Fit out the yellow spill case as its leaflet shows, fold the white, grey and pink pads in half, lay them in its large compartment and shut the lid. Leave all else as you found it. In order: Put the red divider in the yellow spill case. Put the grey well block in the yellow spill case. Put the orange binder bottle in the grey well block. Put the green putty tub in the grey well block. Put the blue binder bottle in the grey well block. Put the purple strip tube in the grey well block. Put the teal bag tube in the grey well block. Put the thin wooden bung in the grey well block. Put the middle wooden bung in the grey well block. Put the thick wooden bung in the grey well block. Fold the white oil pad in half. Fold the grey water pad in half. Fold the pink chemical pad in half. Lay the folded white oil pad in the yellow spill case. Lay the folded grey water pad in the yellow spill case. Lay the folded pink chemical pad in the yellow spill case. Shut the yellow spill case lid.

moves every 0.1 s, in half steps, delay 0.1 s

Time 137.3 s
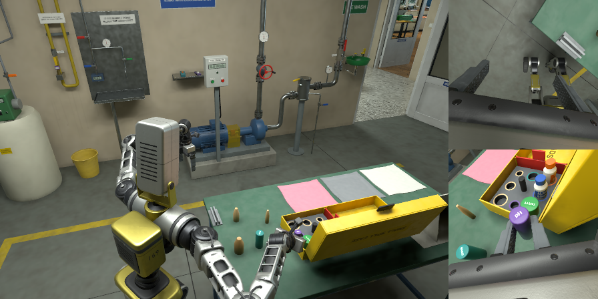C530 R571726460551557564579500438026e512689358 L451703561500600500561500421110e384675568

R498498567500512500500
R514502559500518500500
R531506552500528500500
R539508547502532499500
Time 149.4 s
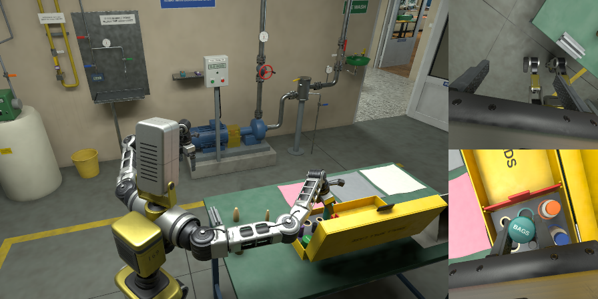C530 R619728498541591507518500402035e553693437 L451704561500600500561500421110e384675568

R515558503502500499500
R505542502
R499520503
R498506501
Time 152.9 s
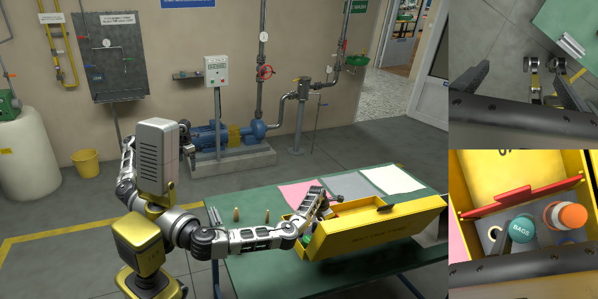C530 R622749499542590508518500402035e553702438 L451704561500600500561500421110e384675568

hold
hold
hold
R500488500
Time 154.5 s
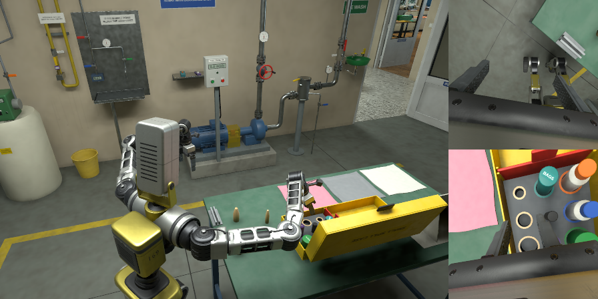C530 R596733508541590513531500405044e554698433 L451704561500600500561500421110e384675568

R425510521500488500500
R424510519500488500500
R424508519501488502500
R422508520501488502500
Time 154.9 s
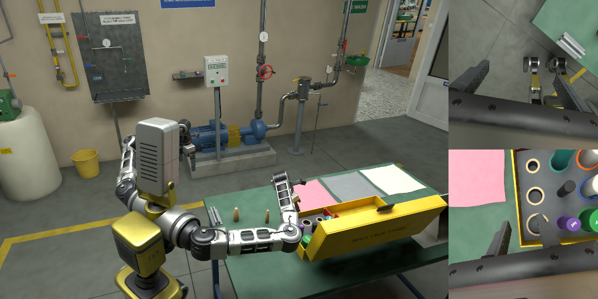C530 R580735512540590516538500408044e554699432 L451704561500600500561500421110e384675568

R422508520500490500500
R423510522500490500500
R425510521500488500500
R434508518500490500500
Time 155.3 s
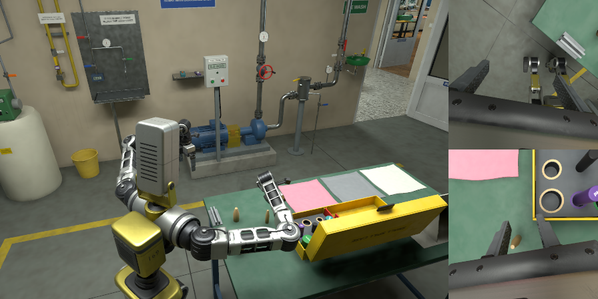C530 R563737516539590520545500411044e554701435 L451704561500600500561500421110e384675568

R452504513500492500500e498494517
R472502506e499494510
hold
R498500501
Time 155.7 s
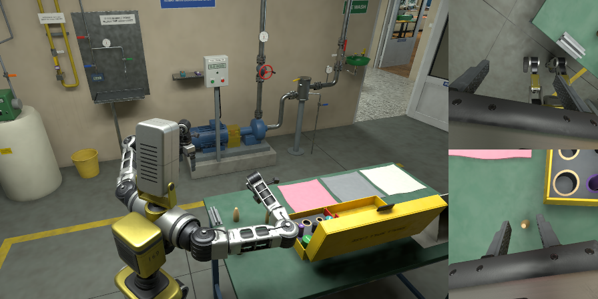C530 R553738519538590522551500414044e553700439 L451704561500600500561500421110e384675568

hold
hold
R500506500
R500516500500500500497
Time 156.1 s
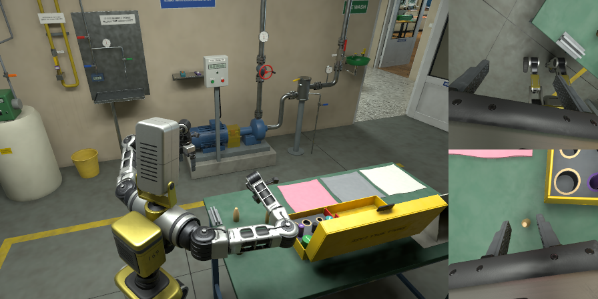C530 R552738519538590522551500414044e553700439 L451704561500600500561500421110e384675568

R500528500
R500538500
R500542500
R500544500500500500496
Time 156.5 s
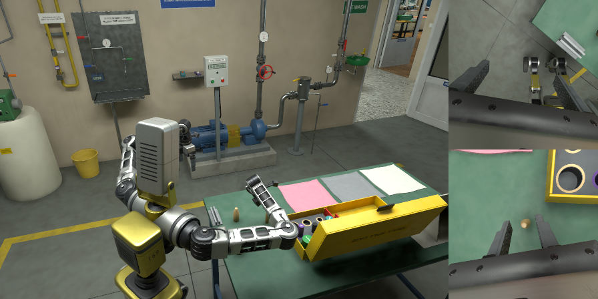C530 R552743519538590522551500414041e553703438 L451704561500600500561500421110e384675568

R500544500
R500544500
R500536500
R500526500
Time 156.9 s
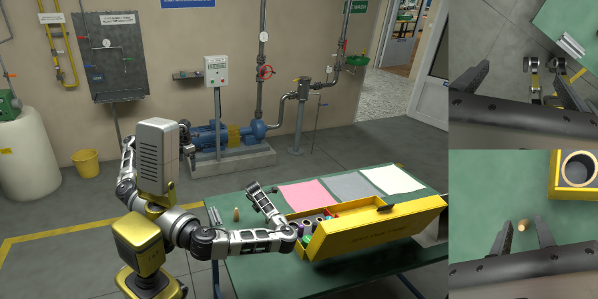C530 R552753519538590522551500414037e553707438 L451704561500600500561500421110e384675568

R500516500
hold
hold
R500500500500500500463
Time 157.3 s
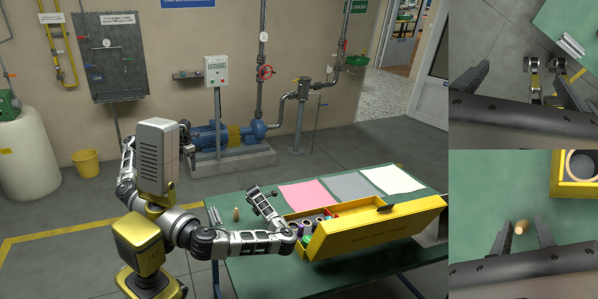C530 R552757519538590522551500414037e552709438 L451704561500600500561500421110e384675568

hold
hold
hold
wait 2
R500482500
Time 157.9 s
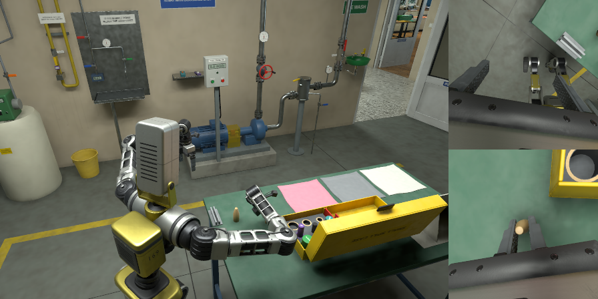C530 R552757519538590522551500414019e552709438 L451704561500600500561500421110e384675568

R503462501
R503442501
R504432500
R513432499
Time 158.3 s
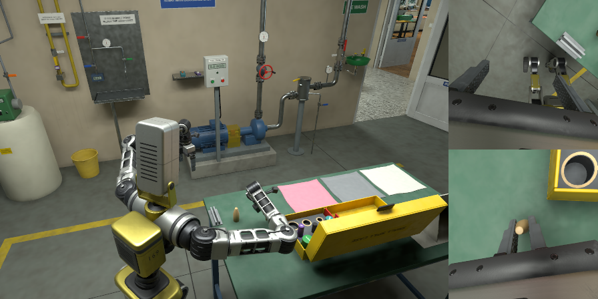C530 R553750519538590522551500414019e553706438 L451704561500600500561500421110e384675568

R526440497
R544454489
R560466485
R568476483
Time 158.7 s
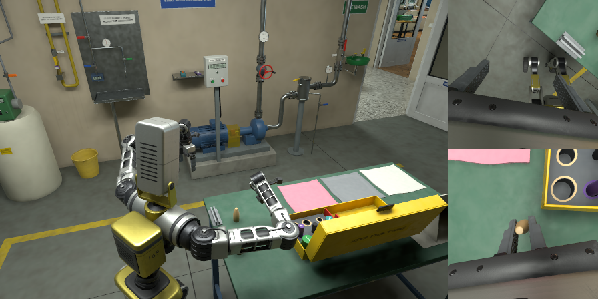C530 R558737518538590522551500414019e553701437 L451704562500600500561500421110e384675568

R571480484
R573486487500504500500
R575492491500506500500
R575498495501508497500e501488502
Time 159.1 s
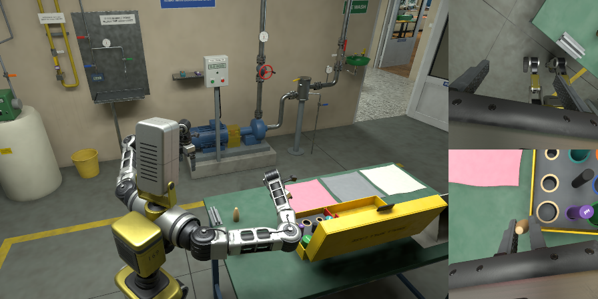C530 R573732515537590522550500413019e554699433 L451704561500600500561500421110e384675568

R576502497501510497500e499490507
R576502497500510500500
R576504497500510500500
R578502496501510497500
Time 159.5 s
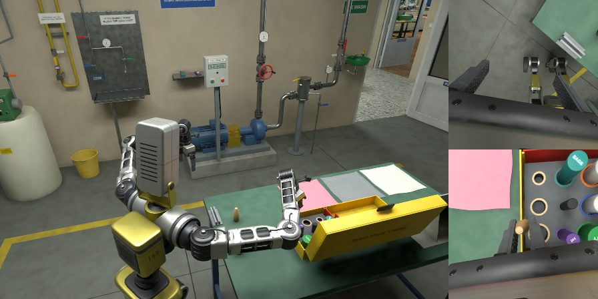C530 R590733514539590519544500410019e554697435 L451704561500600500561500421110e384675568

R576504497501510497500
R575506495500510500500
R572514497500508500500
R562528500
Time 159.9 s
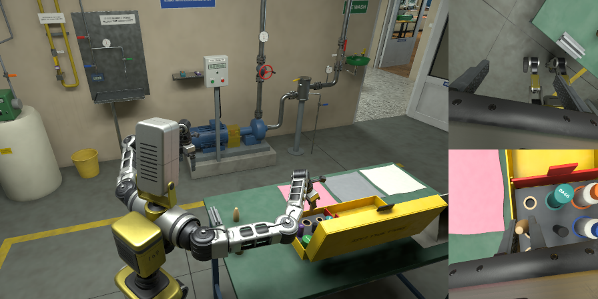C530 R606734514540590516537500407019e553697441 L451704561500600500561500421110e384675568

R548542504501502497500
R529542502
R513536502
R503520501
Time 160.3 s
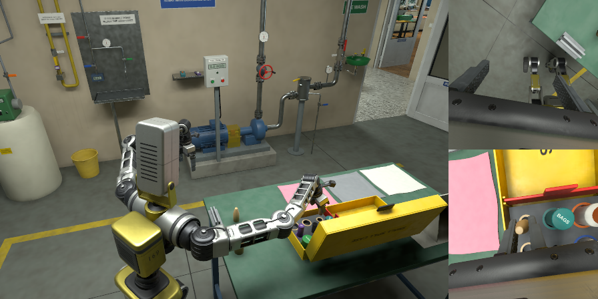C530 R616741514541590515535500406019e551699448 L451704561500600500561500421110e384675568

hold
hold
hold
R500502500
R500506500
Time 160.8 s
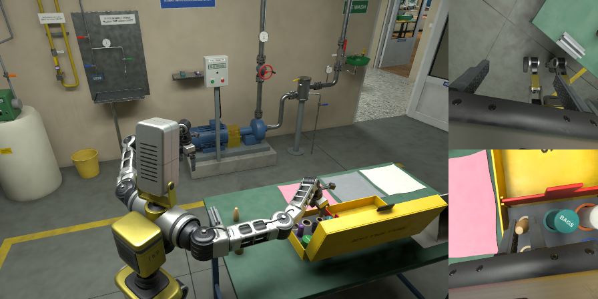C530 R617743514541590516535500406019e551700448 L451704561500600500561500421110e384675568

R500510500
R500512500
R498512501
R497512499
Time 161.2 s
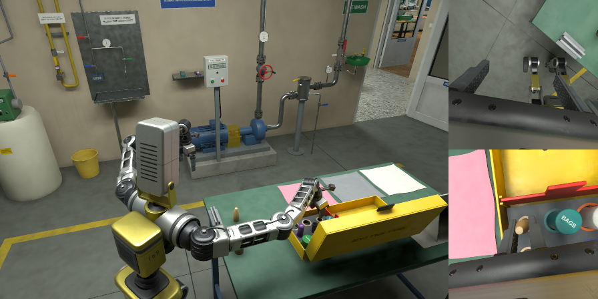C530 R617746514541590516535500406019e551701448 L451704561500600500561500421110e384675568

R499512498
R502512499
R501512502
R499512503
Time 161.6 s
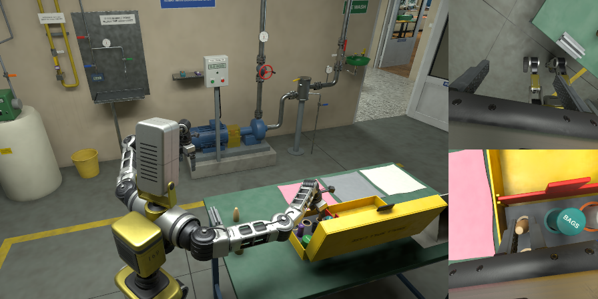C530 R617748514541590515535500406019e551702448 L451704561500600500561500421110e384675568

R500510500
R499510498
R499512498
R500512500
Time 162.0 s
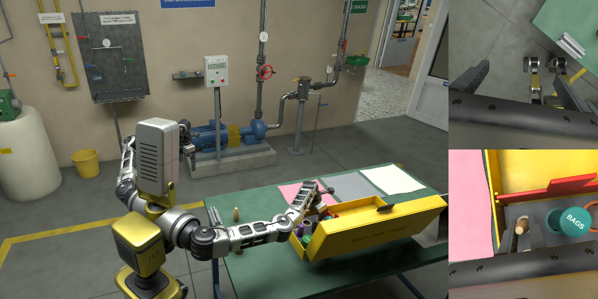C530 R617750514541590516535500406019e551703448 L451704561500600500561500421110e384675568

R500512500
R500512500
R500512500
R500510500
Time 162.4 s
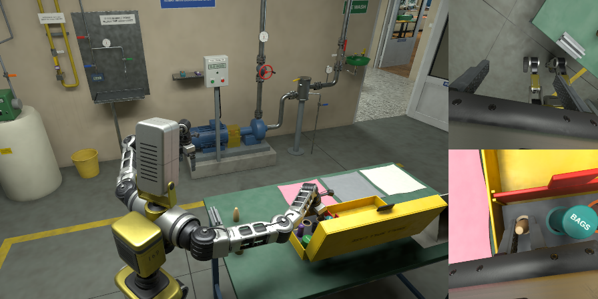C530 R617753514541590515535500406019e551704448 L451704561500600500561500421110e384675568

R500510500
R500512500
R500514500
hold
R500502500
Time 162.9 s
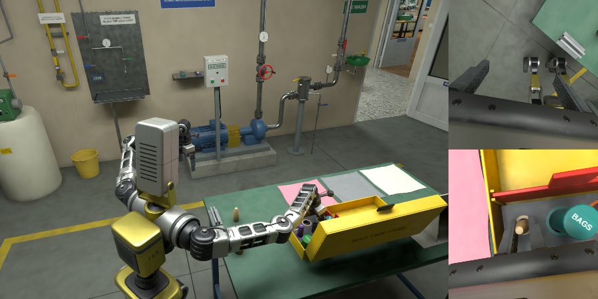C530 R617754514542589516535500406019e550705448 L451703561500600500561500421110e384675568

hold
hold
hold
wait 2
R500502500498500501513
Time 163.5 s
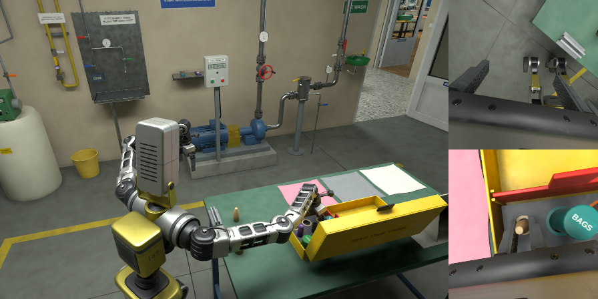C530 R617754514541590516535500406019e550704448 L451704561500600500561500421110e384675568

hold
hold
hold
hold
hold
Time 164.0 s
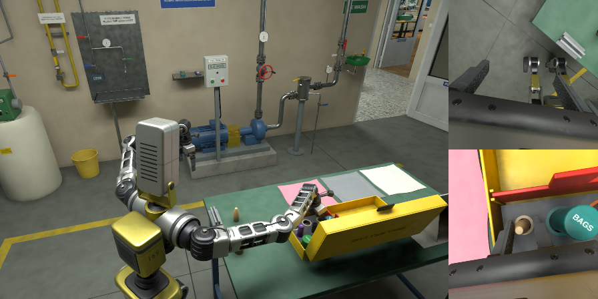C530 R617754514541590515535500406032e550704448 L451704561500600500561500421110e384675568

R500490500
R500470500
R497448499
R493430499
R480430502501500502503
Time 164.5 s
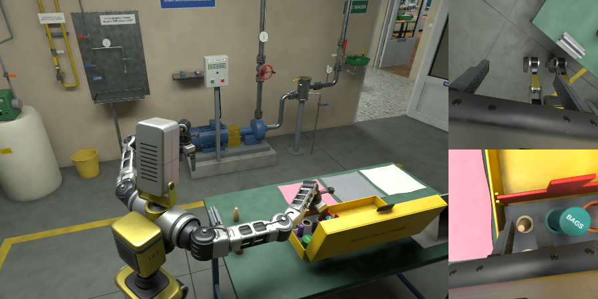C530 R616748514541590515535500406032e551702448 L451704561500600500561500421110e384675568

R461444503499496503500
R442464507499494503500
R427478508497494504500
R416488509498492505505
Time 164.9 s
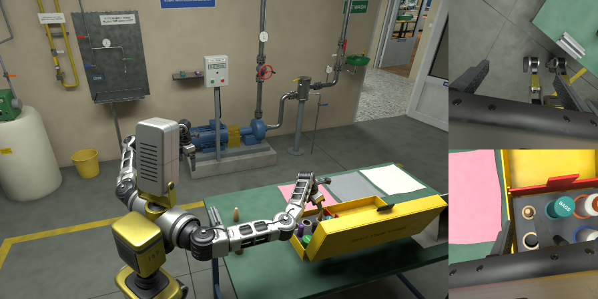C530 R609736515540590516537500407035e552697444 L451704561500600500561500421110e384675568

R412492510498490505500
R412496510497492506500
R410498511497492506500
R410500511497492506504
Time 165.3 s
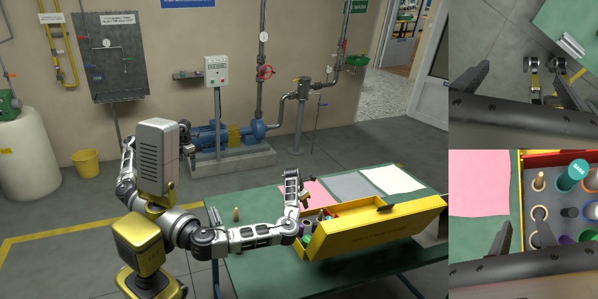C530 R590733516536592517543500410040e553697439 L451704561500600500561500421110e384675568

R412502510497494506500
R411504512498494505500
R411504512497492504500
R412502510496492505504
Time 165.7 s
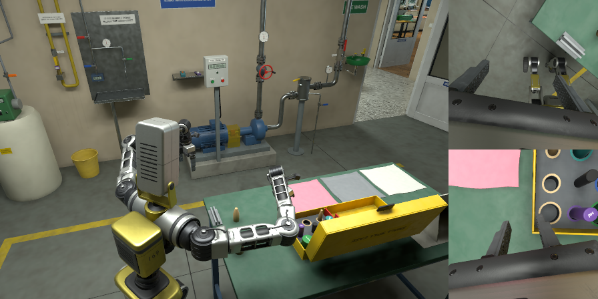C530 R571734518532593517547500412044e553698439 L451704561500600500561500421110e384675568

R412502510497492506500
R412502510498492505500
R414502509497492504500
R412502510497492506504
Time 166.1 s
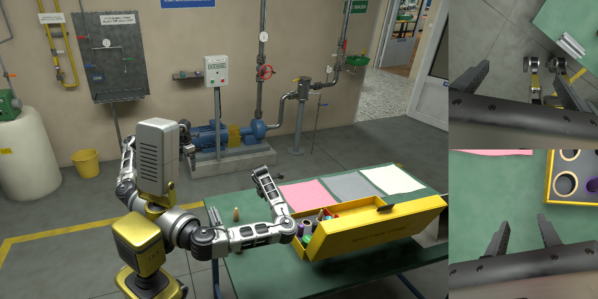C530 R553734520528594517552500415048e552699442 L451704561500600500561500421110e384675568

R412502510497494506500
R412502510496494505500e490494535
R412502510497492504500e487482539
R414504510497492504503e488480536
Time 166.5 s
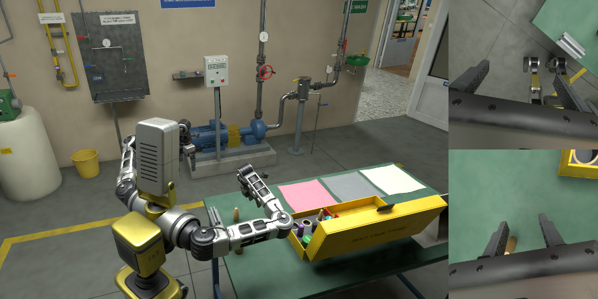C530 R534734522524596516557500418052e550699450 L451704561500600500561500421110e384675568

R418512509498494505500e485492540
R433520507497496504500e486504533
R455526504
R476520502
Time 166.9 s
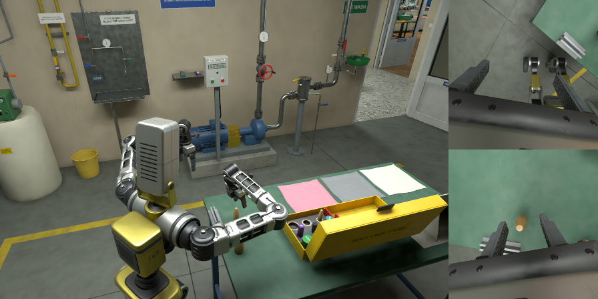C530 R517737524521596516560500420055e547697458 L451704561500600500561500421110e384675568

R491510500
hold
hold
R500514500
